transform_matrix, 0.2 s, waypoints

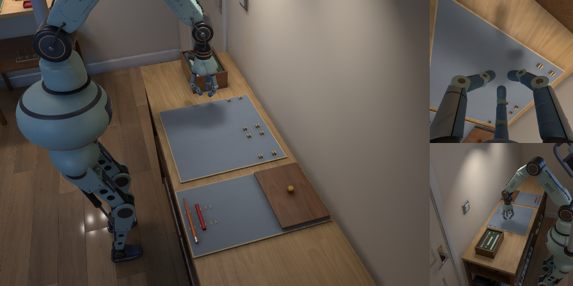R 466 -93 113, 0 0 -100, 100 0 0, 26, tips 0 -21 147, 17 11 147, -18 11 147. Base. Camera 178 -1275 952, 19 71 -67, 96 -28 -3
matrix: 0.005 1.000 -0.002 0.466 1.000 -0.005 0.002 -0.093 0.002 -0.002 -1.000 0.113; gripper: 0.026; thumb: 0.000 -0.021 0.147; index: 0.017 0.011 0.147; middle: -0.018 0.011 0.147
base: 0.000 0.000 0.000

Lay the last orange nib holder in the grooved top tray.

matrix: 0.006 1.000 -0.005 0.447 1.000 -0.006 -0.004 -0.142 -0.004 -0.005 -1.000 0.113; gripper: 0.025; middle: -0.019 0.011 0.147
